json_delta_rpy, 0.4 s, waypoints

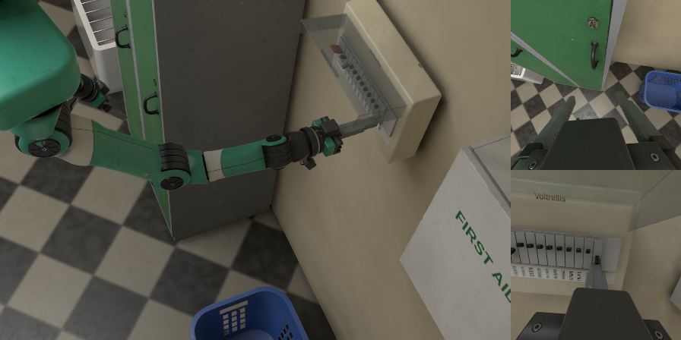R 652 -468 1400, 97 -25 -2, -25 -97 0, 0. L 329 200 984, 48 0 -88, 0 -100 0, 80. Base. Camera -219 -1011 2702, 37 39 -84, 79 -61 6

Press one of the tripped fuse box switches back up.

{"right": {"position": {"x": -2.2, "y": 0.2, "z": 16.7}, "rotation": {"roll": -0.2, "pitch": 0.0, "yaw": -0.1}}, "left": {"position": {"x": -0.2, "y": 0.1, "z": -0.1}}, "base": {"forward": 0.0, "left": 0.1, "turn_left": 0.0}}
